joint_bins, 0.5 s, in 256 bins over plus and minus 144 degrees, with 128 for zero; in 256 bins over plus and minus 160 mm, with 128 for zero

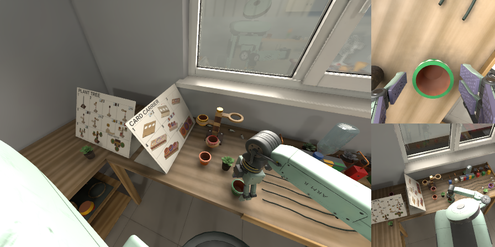R joints 72 97 -85 138 -81 89 117, 550 -14 49, 0 -1 -100, -77 -64 0, 80. Torso joints 593. Base. Camera 228 45 573, 65 41 -64, 53 -85 0

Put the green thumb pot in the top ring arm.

128 128 128 128 128 128 128 109 128 128 128 128
